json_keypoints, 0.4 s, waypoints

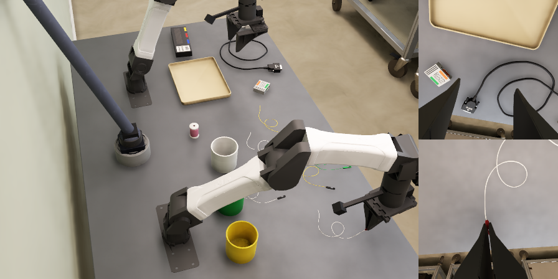R 514 -430 43, 13 0 -99, -12 99 -1, 4. L 398 293 124, 3 -2 -100, -1 100 -2, 75. Camera -31 -917 977, 19 67 -72, 96 -27 0
{"right": {"points": [498.5, -430.4, 161.6, 515.1, -441.8, 42.7, 512.3, -418.2, 42.4]}, "left": {"points": [394.3, 295.7, 244.0, 397.2, 340.7, 123.1, 398.3, 245.7, 125.1]}}

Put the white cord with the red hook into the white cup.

{"right": {"points": [430.9, -381.5, 288.0, 470.3, -395.2, 175.0, 467.6, -375.4, 173.4]}}
